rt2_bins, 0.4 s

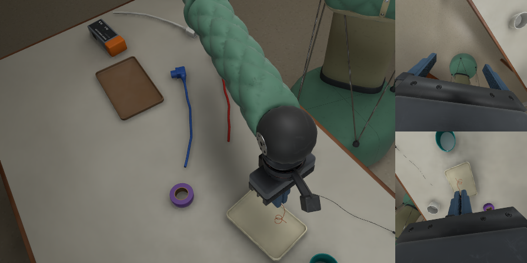R 983 -25 178, 0 0 -100, 87 -49 0, 4. L 614 186 260, 0 0 -100, 0 -100 0, 110. Camera 1341 57 885, -50 -33 -80, -43 90 -11

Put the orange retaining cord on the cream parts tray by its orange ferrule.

0 125 114 80 128 128 128 255 128 128 128 128 128 128 0
